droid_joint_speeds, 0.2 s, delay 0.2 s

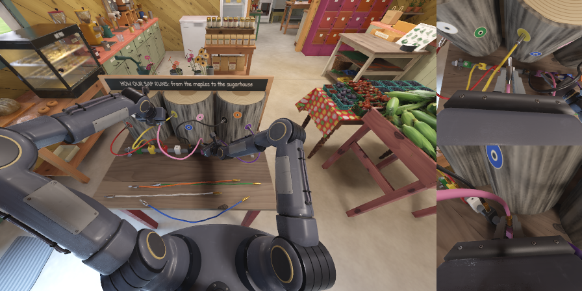R joints -5 70 15 89 -13 -23 149, 628 89 88, 65 58 -50, 66 -75 0, 12. L joints 33 27 44 91 -55 48 30, 591 282 305, 52 2 -85, 4 -100 0, 13. Torso joints 563. Base. Head 0 50. Camera 51 1 773, 64 0 -77, 0 -100 0

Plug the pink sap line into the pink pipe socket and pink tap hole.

[-0.01, 0.09, -0.05, -0.06, 0.06, 0.07, -0.03, 1.00, -0.01, 0.02, 0.00, -0.02, 0.00, 0.01, 0.00, 1.00, -0.001, 0.000, 0.000, 0.00, 0.00, 0.00]
